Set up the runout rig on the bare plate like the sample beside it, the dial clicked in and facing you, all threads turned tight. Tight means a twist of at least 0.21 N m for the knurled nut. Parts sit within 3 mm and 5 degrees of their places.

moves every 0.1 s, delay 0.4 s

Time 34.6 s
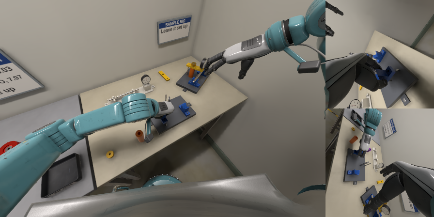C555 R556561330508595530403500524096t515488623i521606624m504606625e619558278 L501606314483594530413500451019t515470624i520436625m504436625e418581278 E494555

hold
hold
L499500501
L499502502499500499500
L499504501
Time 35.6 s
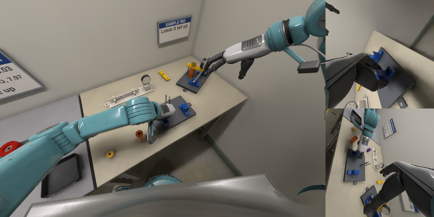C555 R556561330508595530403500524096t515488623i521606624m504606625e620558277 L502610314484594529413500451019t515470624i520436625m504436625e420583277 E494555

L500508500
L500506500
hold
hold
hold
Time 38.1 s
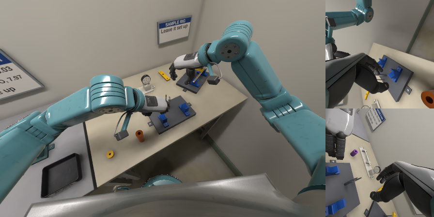C555 R517576340500597523413489548036t515521624i521571626m504571625e593571294 L493590307492594533403500475036t515478624i521428625m504428625e408572279 E494555

R451520513501510506500t500501500 L480513485500519500500
R451521514501510506500 L481514486500517500500
R451521514501509506500 L487513491500512500500
R451521514501509506500 L493512495500506501500
R452521513501510506500e458498495 L497508498
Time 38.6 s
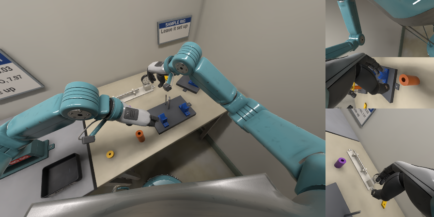C555 R491587347493597522425480564026t515526624i521566625m504567625e571578297 L481595297504594534401500510043t515482624i521425625m504424625e391570267 E494555

R452521513502510506500e462488500 L498505499500501500500
R452522513502510506500e463480503
R456523513502509506500e463477501 L500501499
R471520509502506505500e473483499
R486516505501503503500e486490500
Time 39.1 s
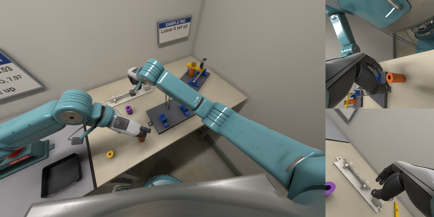C555 R464598354487596525440473575026t515526624i521567626m504567625e548580295 L476601293509594533404500528043t515482624i521425625m504424625e385569259 E494555

R496511502500502501500e495495501
R499506502e498496502
R499503501
L500500500
hold
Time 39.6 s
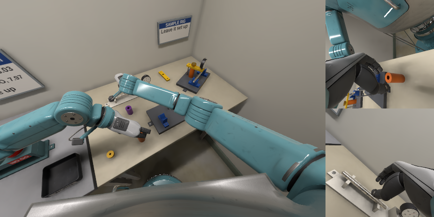C555 R446608359483594529452466581026t515526624i521567626m504567625e532571295 L476602293510594533404500529043t515482624i521425625m504424625e385570259 E494555

hold
R501507500e501499501
R501515499e501499501
R501518500e500498501
R500517500t500502500i500496500m500497500e498498500
R500512500t500504500i500494500m500495500e498497500
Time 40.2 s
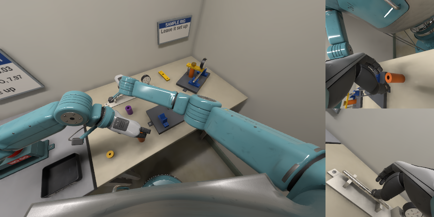C555 R445610360483594529453466582026t515526624i521567626m504567625e532570295 L476601293510594533404500529043t515482624i521425625m504424625e385569259 E494555

R500507499t500504500i500494500m500495500e499497501
Rt500504500i500494500m500495500e500497501
R500501500t500504500i500494500m500495500
R500501501t500504500i500494500m500495500
Rt500504500i500493500m500494500
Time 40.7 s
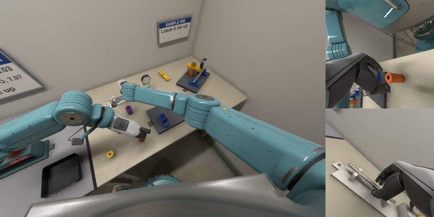C555 R445618360483594529453466582021t515528624i521564626m504565626e531569296 L476601293510594533404500529043t515482624i521425625m504424625e385569259 E494555

Rt500499500i500498499m500494500
Rt500503499i500495498m500499499
Rt501511497i499492497m500498498
Rt501518494i499488495m500496497
Rt502520493i499487494m500495497
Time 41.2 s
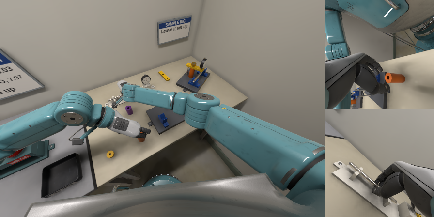C555 R445619360483594529453466582009t515533625i521556627m504557626e531568296 L476602293510594533404500529043t515482624i521425625m504424625e385570259 E494555

R500498500i499486494m500494497
R500492499i499487495
R502485499e508493508
R511476495m501495498e521493513
R522470490499500500500e534497514
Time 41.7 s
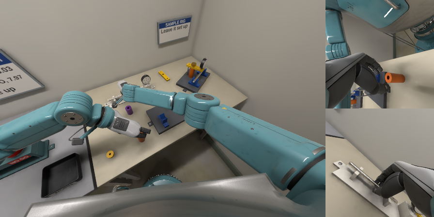C555 R445619360483594529453466582006t515534624i521554626m504555625e531568296 L476602293510594533404500529043t515482624i521425625m504424625e385569259 E494555

R533469484498500500500
R542474479498500499500
R546478477498500498500
R547480477497500498500
R548481477e549494503
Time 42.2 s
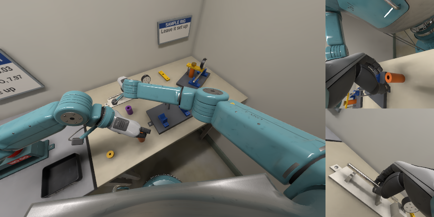C555 R450610357483594529453466582006t515534624i522554626m504556625e539567300 L476602293510594533404500529043t515482624i521425625m504424625e385569259 E494555

R548481476497500499500e548491501
R548481476497500498500e546491498
R548482477497500498500e545491494
R548485477497500498500e545490491
R549488476e546491486
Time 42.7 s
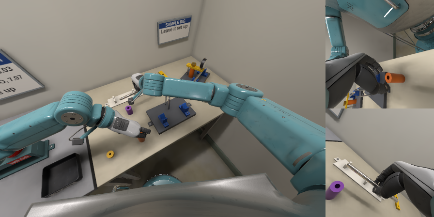C555 R473598346485595526453470583006t515534624i522554626m504556625e565566304 L476602293510594533404500529043t515482624i521425625m504424625e385570259 E494555

R550495476498500498500e547493481
R548505476497500498500e547496476
R540521480e541503473
R530534485e532509473
R517532492
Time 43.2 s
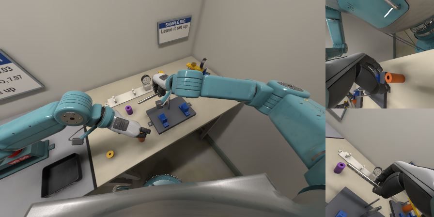C555 R499589333487597522452474584006t515534624i522554626m504556625e590561300 L476602293510594533404500529043t515482624i521425625m504424625e385569259 E494555

R507522496499500500500
R501513499
R501507500
hold
R500500500
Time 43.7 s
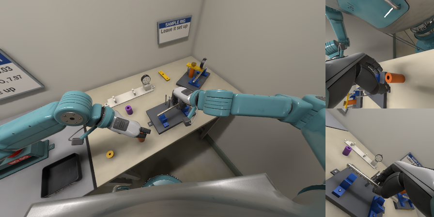C555 R517600324488597520452477584006t515534624i522554626m504556625e608563287 L475601293510594533404500529043t515482624i521425625m504424625e385569259 E494555

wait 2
R500500500499502500500t503519494 L500509500
R501501500499503501500 L501517500
R501501500499504502500 L500521500
R501502500500504501500 L500520500t500497500i500503500m500503500
R500504500 L500515500t500494500i500505500m500505500
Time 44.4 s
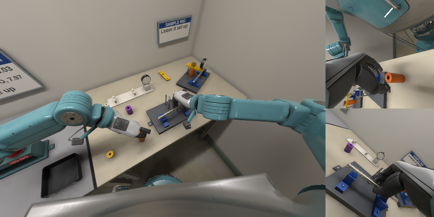C555 R518604324488597519452478585006t515534624i522554626m504556625e609565286 L476601293510594533404500529043t515482624i521425625m504424625e385569259 E494555

R499508500 L500508500i500505500m500505500
R500510500 Lt500496500i500505500m500505500
R500510500 L500502500t500496500i500505500m500505500
R500508500 Li500505500m500505500
R500506500 Lt500496500i501500500m500505500
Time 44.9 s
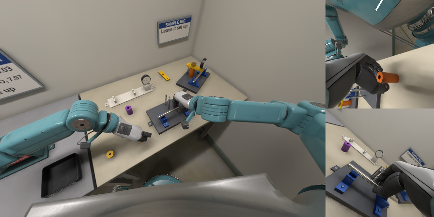C555 R518605324488597519457478588006t516534624i522554626m504556625e608567286 L476611293510594533404500529038t515480624i521427625m504427625e385573256 E494555

Lt500501500m500505500
Lt501497499i500504499m500501499
Lt501490498i499508499m500502499
Lt501489497i499508498
Rt504519493i498486494 Lt501488497i500508498m500503499
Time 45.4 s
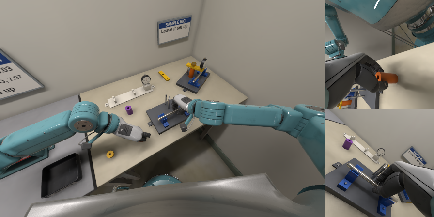C555 R518610324488597519457478587006t516534624i522554626m504556625e608569284 L476612293510594533404500529027t515475624i521433626m504434626e385573256 E494555

Lt501487497i500509497m500504498
Li500510497
Lt501487497
Lt502486497
hold
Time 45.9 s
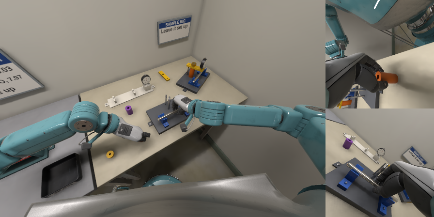C555 R518610324488597519457478587006t516534624i522554626m504556625e608569284 L476612293510594533404500529024t515474624i521434626m504435625e385573256 E494555

Rt502514495i498490496m500496498 L500499500t502485496i499510497
R500501500t501505499i499496499m500498500 L500493500m500504499
Rt500499500i500501500m500501500 L502484502i499511497
Rt500499500i500501500m500501500 L507473508500497500500t502484496
Rt500498500i500502500m500502500 L513464515500494500500
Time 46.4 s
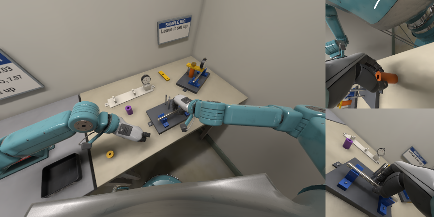C555 R518610324488597519457478587006t516534624i523554626m505556625e608569284 L476612293510594533404500529023t514473624i522435625m504436625e385573256 E494555

R500499500t500498500i500502500m500502500 L519463522500490500500t502482495i499513496m500505498
R500498500t500495500i500507500m500506500 L523467528500488500500
R501492500t500494500i500510500m500508500 L527471532500487500500
R504485500500499500500t500496500i499509500 L529474534500486500500
R513482501499493497500 L529476534500486500500
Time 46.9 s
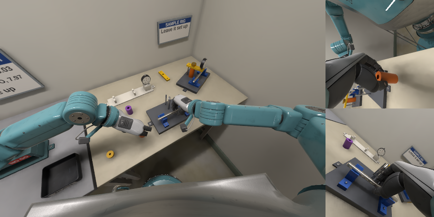C555 R518610324488597519457478587010t516532625i523556626m504558626e608569284 L478601296509594533403500525023t514473624i521434625m504436625e388571262 E494555

R522482503499487494500 L529477534500486500500
R528483503500483492500 L529477534500486500500
R530484503500482492500t499500500 L530478535501487500500
R531485503501482492500 L530483535501487500500
R531486504502483492500 L528490533501488500500
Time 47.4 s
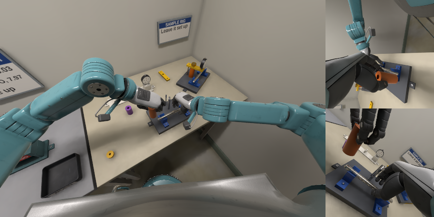C555 R521605324489598518453479586025t516527625i522567626m504566626e611565284 L492586313500594534400500501023t514473624i521434625m504436625e405567280 E494555

R532488503502483491500 L518500522501493499500
R531490503502483492500 L507508509
R523495502502487494500 L501509503
R516501502501493496500 L500506501
R509503501500497498500
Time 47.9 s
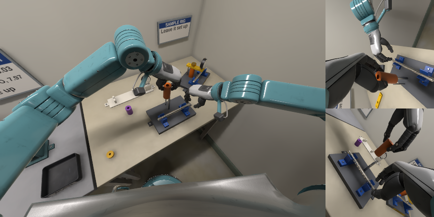C555 R536597326498598518426487566026t515526625i522567626m504566626e624550275 L507577331491594532403499477023t514473624i521434625m504436625e425559292 E494555

R503502500
hold
L500500500
hold
L500501501498500500500
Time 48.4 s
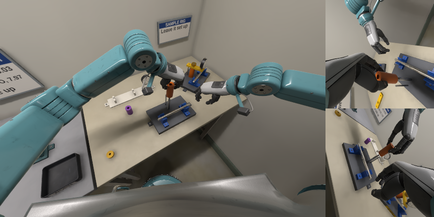C555 R548595327504598520414493551026t515526625i522567626m504566626e629544268 L509580334492594533403500475023t514473624i521434625m504436625e427560292 E494555

L500503501496500499500
L500507501
L500510500
L499511500
L500510500
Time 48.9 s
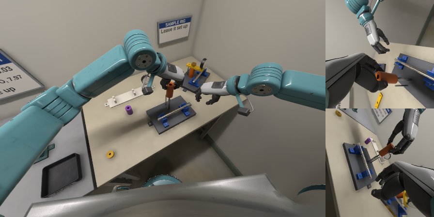C555 R548595327504598520414493551026t515526625i522567626m504566626e629544268 L509580334492595531403500475023t514473624i521434625m504436625e427561292 E494555

L500509499
L500507499
L500508500
L500511500
L500518500
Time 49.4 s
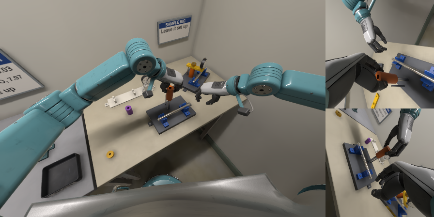C555 R548595327504598520414493551026t515526625i522567626m504566626e629544268 L509586334493595530403500475023t514473624i521434625m504436625e427563291 E494555

L500524500
L500527500
L500527500
L500525500
L500521500
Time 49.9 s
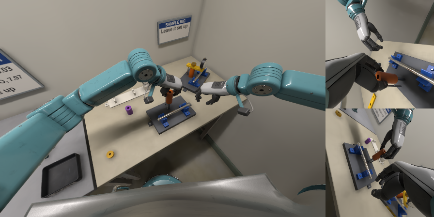C555 R548595327504598520414493551026t515526625i522567626m504566626e629544268 L509593334493595530403500475023t514473624i521434625m504436625e426567289 E494555

L500514500
L500508500
hold
hold
Lm501504499
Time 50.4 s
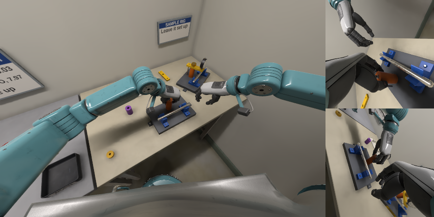C555 R548595327504598520414493551026t515526625i522567626m504566626e629544268 L509606334493595530403500475023t514473624i521434625m504436625e426573286 E494555

hold
R500500501500499500500t500499500i499501500m500502500 L500501500t501487497i499510497m500503499
R498501506500497500500t500493500i499507500m500508500e498497505 Lt500496499i500504499m500501499
R495502513500494500500t500492500i500508500m500509500 L500502500t500501500i500499500m499500500
R491504523498490499500 L500501500t500501500i500498500m500499500
R488506531497486499500i500502499 Lt501501500i500498500m500498500
R486506536498484499500 Lt501502500i500498500m500497500
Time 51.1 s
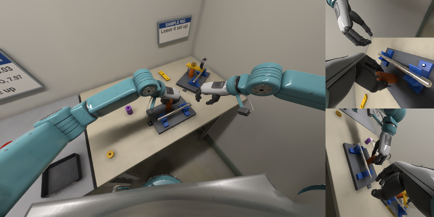C555 R548595327504598520414493550026t515526625i522568626m504567626e629544269 L509607334493595530403501475023t514473624i521434625m504436625e426574285 E494555

R485506538498483499500 L500498500t501505500i500494500m500493500
R485506538498483499500 L500490500t501507500i500493500m500492500
R485506538498483499500 L499481500t500505500m500493500
R485507538499483498500 L494469496t500502500e492484507
R485507538499483498500 L487461490499501499500m501499500
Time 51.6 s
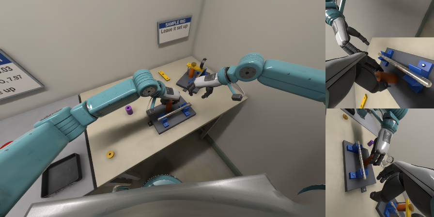C555 R543597340501598518405495532042t515519625i521575625m504576626e621546280 L509607334493595530403500475028t514476624i521432625m504434625e426574285 E494555

R485508537499484498500 L474469482497505499500
R487510533499485498500 L464484475496508499500
R491511522500490498500 L458495471496510500500
R497511511500496499500 L456502469495510500500
R501508505501499499500 L456506469495511500500
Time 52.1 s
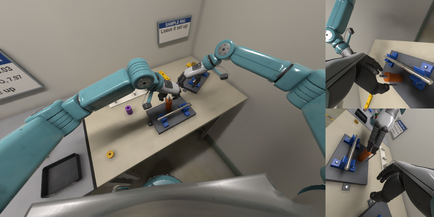C555 R534601360498599513400498501042t515519625i521575625m504576626e600550298 L507595332493595530403501475042t515482624i521425625m504425625e423568288 E494555

R500505503 L456507469495511500500
R500503502 L455507469494510500500
R500501501500500500500 L455508469494510500500
R501500500 L456508469495511501500
L456507469495511501500
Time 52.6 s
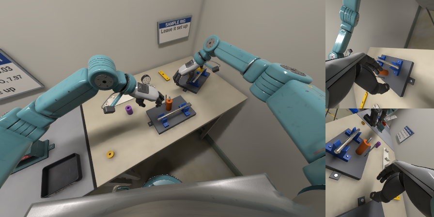C555 R530606369498599511401499485042t515519625i521575625m504576626e581552306 L486592317499597524400501492042t515482624i521425625m505425625e401568278 E494555

L456507469495510501500
L456508469495510501500
L456508469495511501500
L456507469494511501500
L456507469494510502500
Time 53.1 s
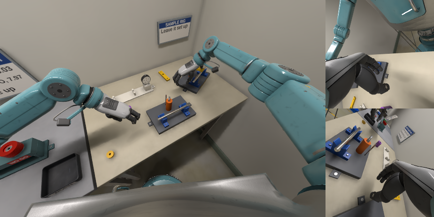C555 R530606370498599512401500485042t515519625i521575625m504576626e580552306 L462595300502599515401500511042t515482624i521425625m505425625e382564259 E494555

L456507470495510502500
L457509470496510502500
L460510472496510502500
L472511480497507502500
L485512489498504501500
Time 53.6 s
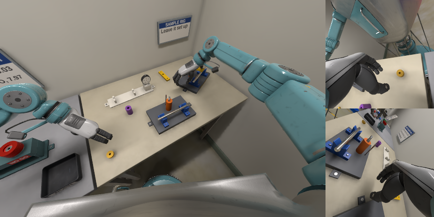C555 R530606370498599512401500485042t515519625i521575625m504576626e580552306 L439599283502600506405500530042t515482624i521425625m505425625e370554238 E494555

L494510496
L497506498
hold
hold
hold
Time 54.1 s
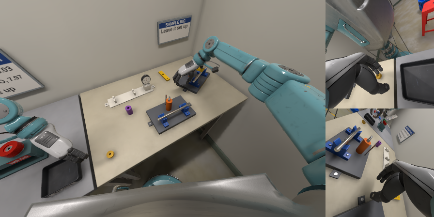C555 R530606370498599512401500485042t515519625i521575625m504576626e580552306 L422604271501600501410500543042t515482624i521425625m505425625e366544225 E494555

B501497503
B505490511
B512479523
B519468536
B524459547
B528453554
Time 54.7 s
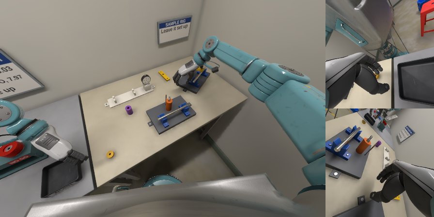C555 R530606370498599512401500485042t515519625i521575625m504576626e580552306 L422606271500600500410500543042t515482624i521425625m505425625e367544225 E494555

B531449559
B532447561
B531448559
B529452554
B525459548
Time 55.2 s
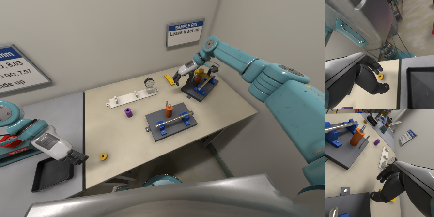C555 R530606370498599512401500485042t515519625i521575625m504576626e580552306 L422606271500600500410500543042t515482624i521425625m505425625e366543225 E494555

B520468538
B513478526
B506488513
hold
hold
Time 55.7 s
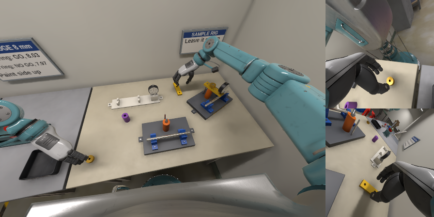C555 R530607370498599512401500485042t515519625i521575625m504576626e580552306 L421606270500600500410500543042t515482624i521425625m505425625e366543225 E494555

hold
hold
hold
hold
R500501500
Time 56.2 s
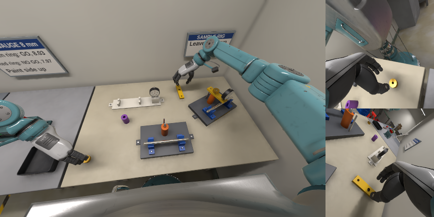C555 R530606370498599512401500485042t515519625i521575625m504576626e580552306 L422606271500600500410500543042t515482624i521425625m505425625e366544225 E494555

R499508501
R497516502
R496524502500499500500
R495529502
R497528502
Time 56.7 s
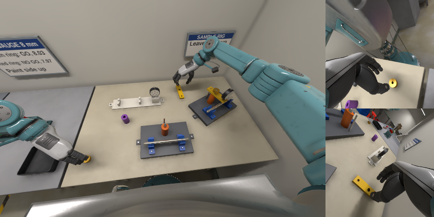C555 R530607370498599512401500485042t515519625i521575625m504576626e580552306 L422606271500600500410500543042t515482624i521425625m505425625e366544225 E494555

R499521501t500504500i500498500m500496499
R500513500t500506500i500496500m500494499
R500507500t500506500i500496500
R500503500t500505500i500496500m500495500
R500502500t500504500i500496500m500496500
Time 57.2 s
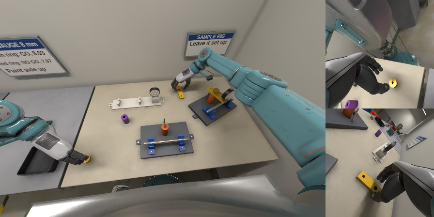C555 R528620371498599512401500484042t515519625i521575625m504576626e572557307 L422606270500600500410500543042t515482624i521425625m505425625e366544225 E494555

Rt500504500i500496500m500496500
Rt500505500i500496500m500495500
Rt500500499i500496500m500501500
Rt500502499i500499500m500499500
Rt501509498i500496499m500497499
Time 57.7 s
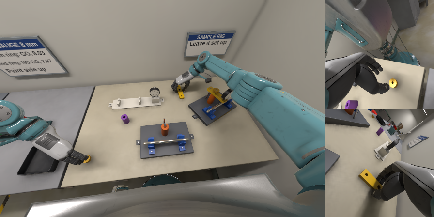C555 R528623371498599512401500484027t515526625i521569625m504568625e570559306 L422606271500600500410500543042t515482624i521425625m505425625e366544225 E494555

Rt501516496i500492498m500495498
Rt502520495i499489497m500493498
R500500500
R499493498i499488497
R498486495m500493497
R495480485
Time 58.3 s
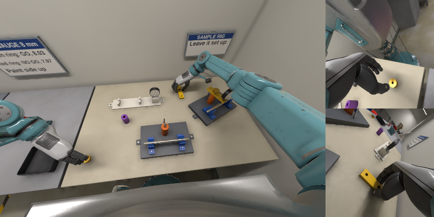C555 R528623371498599512401500484024t515528624i521567625m504567625e570559306 L422606271500600500410500543042t515482624i521425625m505425625e366544225 E494555

R491478474e541494491
R489477465500501500500e542491490
R486475458
R484474453
R483474450
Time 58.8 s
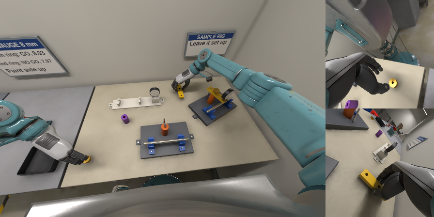C555 R527618368498599512401500484023t515529624i520567626m504566625e578558305 L422606270500600500410500543042t515482624i521425625m505425625e366543225 E494555

R483473450499501501500
R483473451t500518494e517486493
R483474451
R483474451499500500500
R483474451
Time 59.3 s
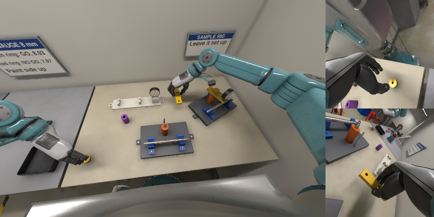C555 R520605346499599513401501485023t515529625i520567626m504566625e597553299 L421606271500600500410500543042t515482624i521425625m505425625e366544225 E494555

R484475451499501500500
R484480450
R483490450e493493506
R485501457
R492511475
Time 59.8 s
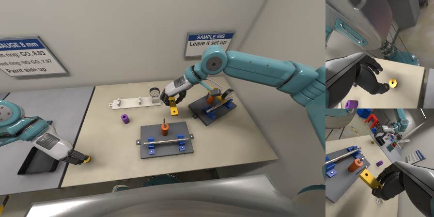C555 R511591320499599512401500487023t515529624i520566625m504567625e603547297 L421606271500600500410500543042t515482624i521425625m505425625e366544225 E494555

R497515490
R499511498500501500500
R500505499
hold
R500500500
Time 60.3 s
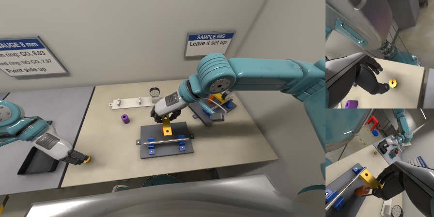C555 R504588298499599512401500488023t514529624i520566625m504567625e600545299 L422606271500600500410500543042t515482624i521425625m505425625e367544225 E494555

hold
hold
R500501500497499501500 L499508500
R501503500495498502500 L499517500
R501508501 L499525501
R500511501 L498529500500499500500
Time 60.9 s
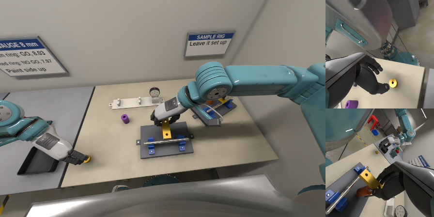C555 R504591297499599512401500488023t514529624i520566625m504567625e600547299 L421606271500600500410500543042t515482624i521425625m505425625e366544225 E494555

R500512500 L498527500
R500511500 L499521500t500497500i500503500m500502500
R500510500 L500513500t500495500i500505500m500504500
R500509500 L501507500t500495500i500505500m500504500
R500508500 L500503500t500496500i500505500m500504500
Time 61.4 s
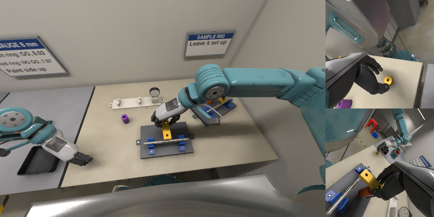C555 R504594297497600508401498487023t514529624i520566625m504567625e601549298 L421615271501600500410500543042t515482624i521425625m505425625e367547226 E494555

R500507500 L500502500t500496500i500505500m500504500
Li500505500m500504500
R500501500 Lt500496500i500505500m500504500
Lt500496500i500501500m500504500
Lt500501500m500504500
